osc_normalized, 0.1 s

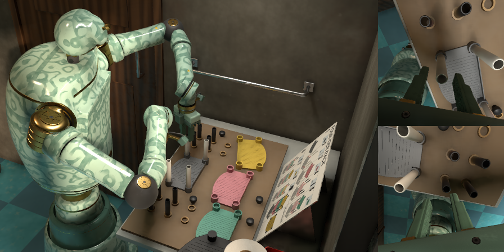R 345 -60 151, -2 0 -100, 15 -99 0, 30. L 418 166 129, 2 0 -100, 69 -72 1, 40. Base. Camera 552 -1130 1114, -8 81 -59, 99 11 2

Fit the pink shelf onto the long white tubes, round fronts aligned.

[0.096, 0.004, 0.018, 0.000, 0.044, -0.179, 0.53, 0.015, 0.009, 0.060, 0.005, 0.001, -0.028, 0.28, 0.000, 0.000, 0.000]
